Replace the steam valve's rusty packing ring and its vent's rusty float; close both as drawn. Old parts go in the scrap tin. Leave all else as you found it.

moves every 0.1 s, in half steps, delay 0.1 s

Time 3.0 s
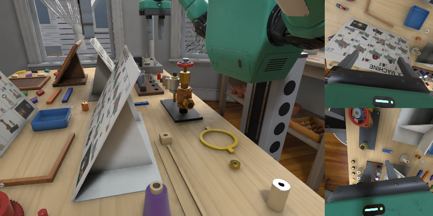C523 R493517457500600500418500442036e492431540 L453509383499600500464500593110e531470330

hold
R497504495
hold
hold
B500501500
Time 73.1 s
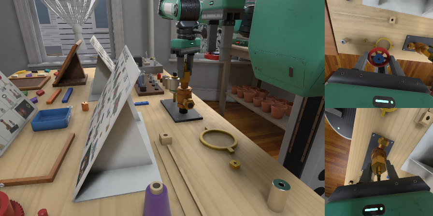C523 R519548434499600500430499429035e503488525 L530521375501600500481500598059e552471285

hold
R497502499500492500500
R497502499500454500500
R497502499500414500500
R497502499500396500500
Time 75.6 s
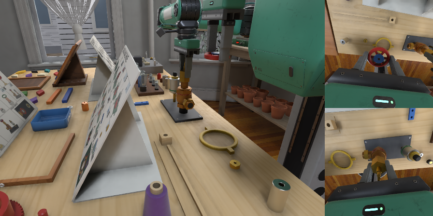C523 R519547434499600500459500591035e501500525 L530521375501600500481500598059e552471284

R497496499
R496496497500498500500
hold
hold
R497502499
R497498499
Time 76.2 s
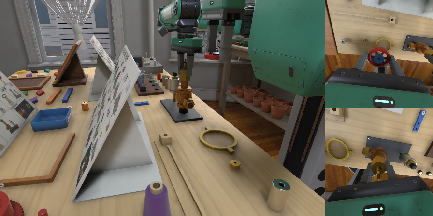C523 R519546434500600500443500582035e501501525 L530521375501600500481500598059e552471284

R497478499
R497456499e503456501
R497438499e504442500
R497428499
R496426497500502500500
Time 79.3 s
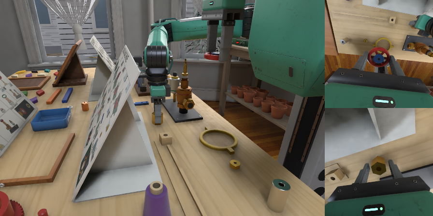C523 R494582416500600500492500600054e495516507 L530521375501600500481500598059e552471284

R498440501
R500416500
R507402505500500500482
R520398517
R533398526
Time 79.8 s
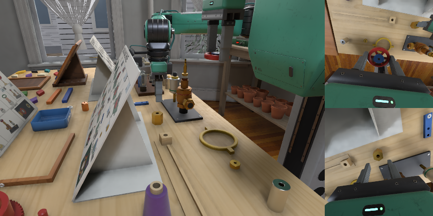C523 R496560417499600499492501600038e495507509 L530521375501600500481500598059e552471285

R543402532e516428535
R551408537501500497500
R558412542
R559424544
R558444542
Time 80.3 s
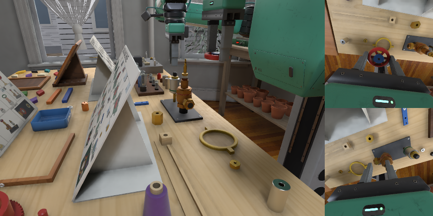C523 R510533427499600499492501600036e499492518 L530521375501600500481500598059e552471284

R546474533
R526512520
R512546510e506502512
R504572503e502514508
R499572498
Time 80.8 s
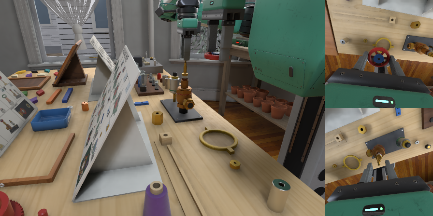C523 R519534434500600500492500600036e502490525 L530521375501600500481500598059e552471284

R499554498
R499536498
R496522497
R496512497
R496508497
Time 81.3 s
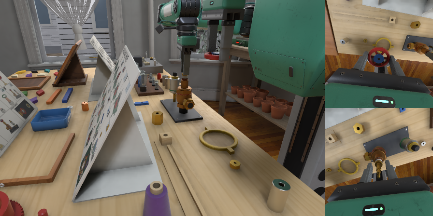C523 R519545434500600500492500600036e502497525 L530521375501600500481500598059e552471285

R497506499500500500464
hold
hold
hold
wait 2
R499480498
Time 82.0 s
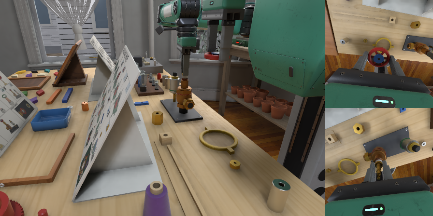C523 R519546434500600500492500600020e502498525 L530521375501600500481500598059e552471285

R499454498
R497438499
R496432497500498500500e506444499
R492430497500490500500e508442498
R487436497502480499500
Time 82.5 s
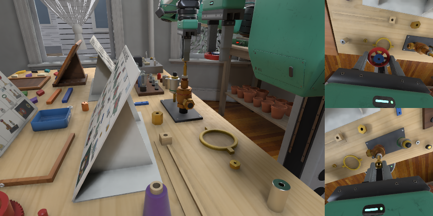C523 R519531434499600499490501600019e502491525 L530521375501600500481500598059e552471285

R477466494500472500500
R464502491500468500500
R450544490500468500500
R440578488500468500500
R440596488500468500500e496538502
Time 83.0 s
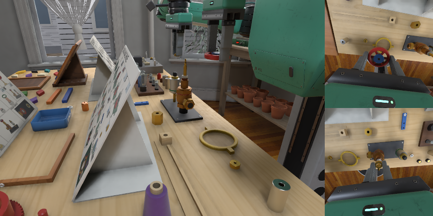C523 R510530432500600500463500593019e501491523 L530521375500600500481500598059e552471285

R444604488498468501500
R447608489498468501500
R452608491500468500500
R464602491498470501500
R474596493498474501500
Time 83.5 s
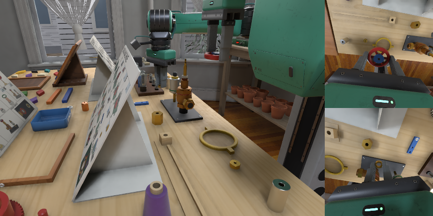C523 R496559430501600500437500577019e500507522 L530521375501600500481500598059e552471284

R487594496e505528504
R494594496500496500500
R497578499
R497558499
R499538498
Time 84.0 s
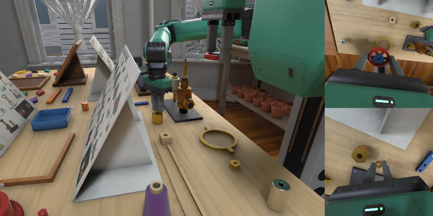C523 R494582430500600500430501571019e500518521 L530521375501600500481500598059e552471284

R499524498
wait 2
R497506499
hold
R497506499500500500516
hold
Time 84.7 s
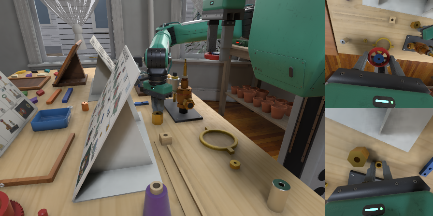C523 R494585429500600500430500571019e501521520 L530521375501600500481500598059e552471285

hold
hold
R497498499
R497476499
R497450499
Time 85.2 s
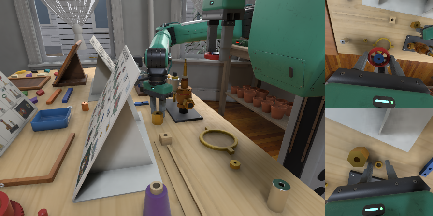C523 R494585430500600500430500571035e501521520 L530521375501600500481500598059e552471285

R497424499
R498404501
R505392502
R514388502e501428511
R527388504e505428513
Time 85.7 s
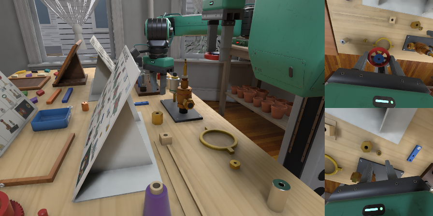C523 R495559430500600499430500571035e500510522 L530521375501600500481500598059e552471285

R541392506e506432512
R555400510e509432509
R562408511e511432512
R566430511
R564456510
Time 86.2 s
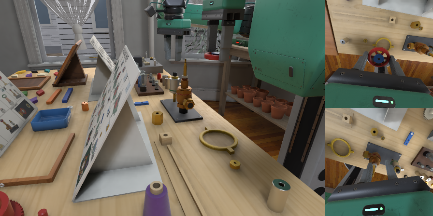C523 R510530432499600499430500571035e501494523 L530521375501600500481500598059e552471285

R547498508
R524538503
R509572500
R502586499
R497572499e501522506
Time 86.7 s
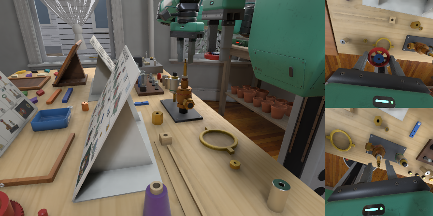C523 R519537434500600500430500571035e501495524 L530521375501600500481500598059e552471284

R496550497e501508502
R498530496e500500500
R499520498e501496502
R497512499
R497506499500500500465
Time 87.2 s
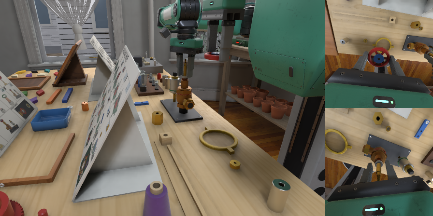C523 R519548434500600500430500571035e501501525 L530521375501600500481500598059e552471285

hold
hold
hold
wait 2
R496478497
R496452497
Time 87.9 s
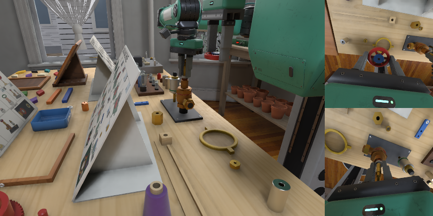C523 R519548434500600500430500571019e501501525 L530521375501600500481500598059e552471285

R496434497
R496426497
R495422496500496500500e504440494
R493428490500490500500e503440487
R483454475500486500500e495456473
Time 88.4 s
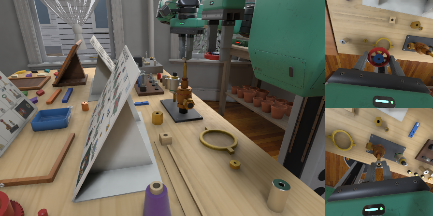C523 R519529434500600500429500570019e502492524 L530521375501600500481500598059e552471285

R474488457500486500500e486474460
R464530440500484500500
R458564427500484500500
R457586425500484500500
R460596431498484501500
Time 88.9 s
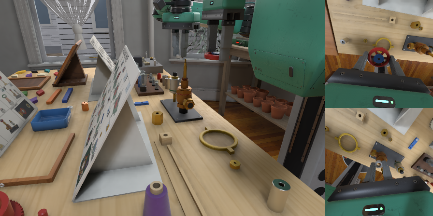C523 R512530421500600500420500560019e496492511 L530521375501600500481500598059e552471285

R464604438498484501500e484540452
R467608445498484501500e488540459
R473612456498484501500e493544465
R478612466498484501500e497546472
R488610481e501546488
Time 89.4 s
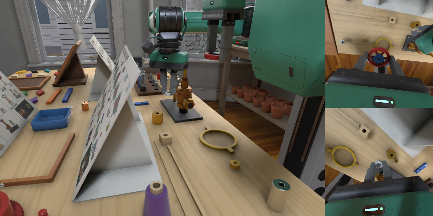C523 R503558405500600500411500547019e492507497 L530521375500600500481500598059e551470285

R496604493e504544498
R497586499e505534504
R498564501e504522503
R498542501e502508504
R497526499
